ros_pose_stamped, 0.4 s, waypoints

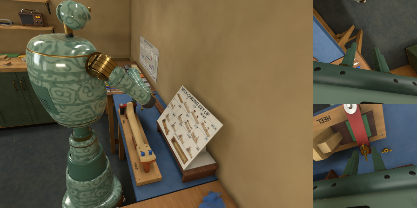R 377 -122 1005, 1 -1 -100, 65 76 0, 30. L 299 307 1077, 0 0 -100, -21 98 0, 37. Base. Camera -469 -875 1656, 72 47 -51, 58 -81 8
right_pose: {position: {x: 0.3765, y: -0.1215, z: 1.0046}, orientation: {x: 0.343, y: 0.939, z: -0.003, w: 0.007}}
right_gripper: {position: 0.0300}
left_pose: {position: {x: 0.2986, y: 0.3072, z: 1.0766}, orientation: {x: 0.107, y: -0.994, z: -0.002, w: 0.002}}
left_gripper: {position: 0.0375}
base: {forward: 0.0000, left: 0.0000, turn_left: 0.000}

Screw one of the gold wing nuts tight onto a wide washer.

right_pose: {position: {x: 0.3614, y: -0.1415, z: 1.0136}, orientation: {x: 0.344, y: 0.939, z: -0.004, w: 0.006}}
right_gripper: {position: 0.0000}
left_pose: {position: {x: 0.2981, y: 0.3068, z: 1.0768}, orientation: {x: 0.103, y: -0.995, z: -0.001, w: -0.002}}
base: {forward: 0.0000, left: 0.0001, turn_left: 0.000}
